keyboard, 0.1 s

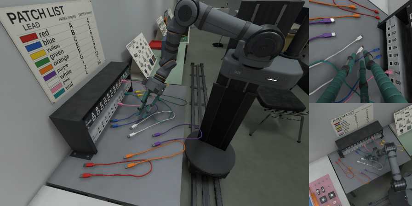R -80 512 533, -49 75 -46, -55 -67 -51, 30. Base. Camera 576, -1 63 77, 100 1 0

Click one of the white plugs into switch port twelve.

-
